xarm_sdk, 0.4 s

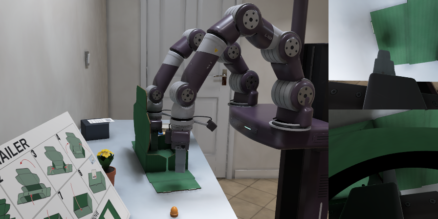R 474 -105 15, 0 0 -100, 6 -100 0, 7. L 444 254 68, 1 0 -100, -28 -96 0, 0. Base. Camera 639 1087 413, -17 -97 -19, -99 17 1
right.set_servo_cartesian([474.1, -105.1, 14.9, 179.9, 0.0, 3.6])
right.set_gripper_position(59)
left.set_servo_cartesian([443.7, 253.8, 67.6, 179.9, -0.5, -16.5])
left.set_gripper_position(0)
base.move(0.0, 0.0, 0.0)

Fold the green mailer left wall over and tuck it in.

right.set_servo_cartesian([473.4, -104.8, 6.4, 179.9, 0.1, 3.7])
right.set_gripper_position(0)
left.set_servo_cartesian([449.6, 284.4, 18.3, 180.1, -0.5, 3.4])
left.set_gripper_position(2)
base.move(-0.1, 0.1, 0.0)
